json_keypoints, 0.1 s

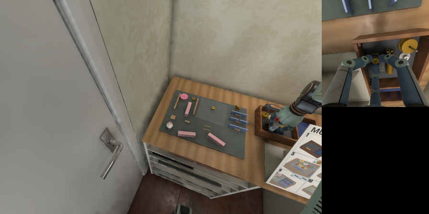R 541 -157 59, 0 0 -100, 80 -60 0, 17, tips 0 -17 147, 15 8 147, -14 8 147. Base. Camera 40 236 699, 54 20 -82, 36 -93 0
{"arm": {"points": [540.8, -156.7, 178.7, 525.6, -146.1, 58.6, 555.7, -168.4, 58.7], "thumb": [0.0, -16.8, 147.2], "index": [14.7, 8.1, 146.5], "middle": [-14.3, 8.3, 147.1]}, "base": [0.0, 0.0, 0.000]}

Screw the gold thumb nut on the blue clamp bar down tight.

{"arm": {"points": [540.5, -156.7, 178.5, 519.3, -154.7, 58.5, 561.9, -159.8, 58.5], "thumb": [0.0, -18.5, 147.1], "index": [16.7, 9.2, 146.6], "middle": [-15.8, 9.6, 147.2]}, "base": [0.0, -0.2, 0.000]}
